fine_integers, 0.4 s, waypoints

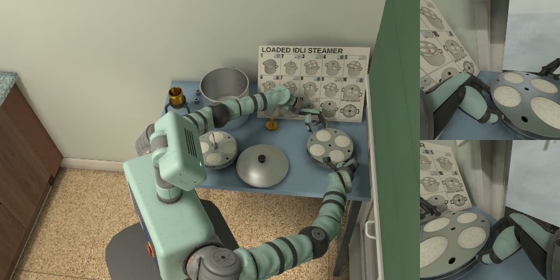R 676 64 38, 7 70 -71, 100 -9 2, 29, tips 11 11 104, 12 67 105, 5 37 62. L 688 232 40, -3 -70 -71, -100 6 -1, 28, tips 11 -11 105, 12 -67 106, 5 -36 62. Base. Camera -10 -649 1412, 17 60 -78, 90 -41 -12
67595,6377,3837,-18479,-17055,-7759,2871,1129,1064,10420,1237,6718,10495,531,3672,6235,68754,23222,4003,16983,-18162,7156,2840,1122,-1063,10456,1242,-6700,10574,537,-3626,6184,0,0,0

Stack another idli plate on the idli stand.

67619,6604,3756,-18488,-17038,-7774,2777,1430,1065,10418,1246,6727,10497,532,3677,6277,68800,23030,3932,16924,-18176,7158,2784,1417,-1169,10453,1332,-6741,10473,537,-3627,6195,40,-48,-9
